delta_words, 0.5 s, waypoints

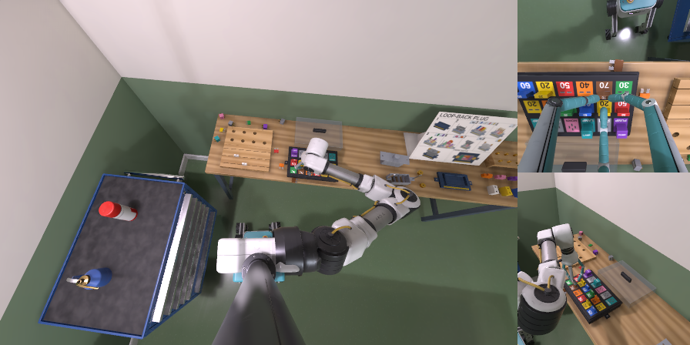R 249 1014 429, 2 99 14, -80 -7 60, 20, tips 0 -16 199, 14 8 199, -14 8 199. Base. Camera 1091, 0 93 36, 100 1 0

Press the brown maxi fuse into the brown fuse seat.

R down 10 tipaway 0 close 8t500502500i497498501m503498501 B500500500
